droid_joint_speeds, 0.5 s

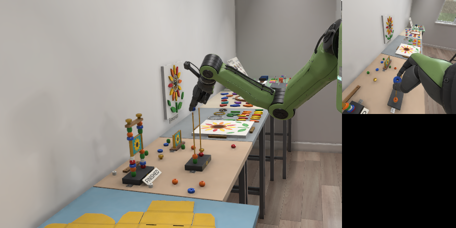R joints 26 41 103 -108 100, 532 -494 259, 46 -9 -88, -21 -98 -1, 12, tips 15 28 124, 15 65 126, 7 44 67, -10 42 59. Torso joints 754. Base. Camera 401 894 554, 15 -96 -22, -99 -14 -6

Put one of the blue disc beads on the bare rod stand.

[-0.14, -0.02, -0.04, 0.17, 0.07, 1.00, 0.000, 0.000, 0.000, 0.000, 0.000, 0.000, 0.000, 0.000, 0.000, 0.000, 0.000, 0.000, 0.000, 0.000, 0.000, 0.000]
